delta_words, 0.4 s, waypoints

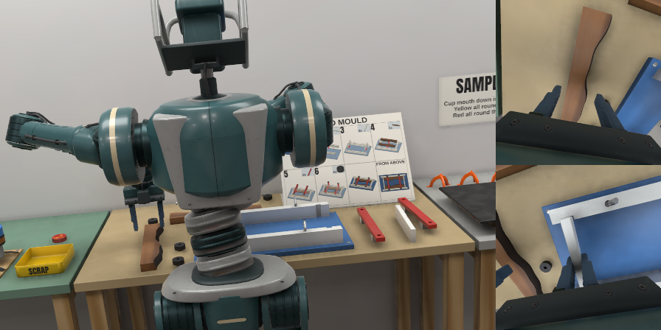R -153 564 1564, 0 100 0, 100 0 5, 13. L -339 577 1557, 0 100 -1, 99 0 13, 63. Base. Camera 1550, -2 26 96, 100 9 0

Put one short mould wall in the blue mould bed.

R right 1 down 17 tipaway 0 close 13 L tipaway 0 B500500500
